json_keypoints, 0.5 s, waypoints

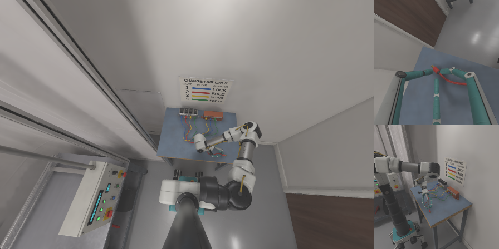R 332 -274 35, -14 -73 -67, 12 66 -74, 22, tips 0 -17 199, 15 9 200, -15 9 199. Base. Camera 39 -1 1151, 44 4 -89, 9 -100 0
{"arm": {"points": [348.6, -186.3, 115.7, 329.6, -287.7, 51.0, 334.8, -260.0, 19.7], "thumb": [0.0, -17.3, 199.2], "index": [15.1, 9.0, 199.6], "middle": [-15.1, 8.7, 199.0]}, "base": [0.0, 0.0, 0.000]}

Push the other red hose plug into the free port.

{"arm": {"points": [346.7, -198.8, 102.0, 329.2, -293.0, 29.0, 331.7, -279.8, 14.1], "thumb": [0.0, 7.2, 191.0], "index": [-15.9, -9.4, 186.5], "middle": [13.8, -7.9, 186.5]}, "base": [0.0, -0.1, 0.000]}
